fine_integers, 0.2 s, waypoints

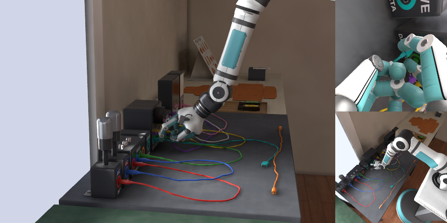R 728 34 36, 69 -3 -72, 22 -94 25, 29, tips 0 17 121, 29 -9 147, 18 25 147, 17 -12 100, 23 8 77. Base. Camera 407 1730 519, 18 -96 -21, -98 -19 0
72759,3410,3571,27469,4490,10965,2944,0,1667,12142,2912,-932,14650,1788,2482,14687,1721,-1185,10002,2273,780,7749,0,0,0

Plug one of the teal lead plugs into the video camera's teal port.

72771,3398,3565,27471,4491,10962,3060,0,2776,10082,1912,-632,14750,1188,1682,14787,1228,-1659,9367,2026,667,9352,13,1,0
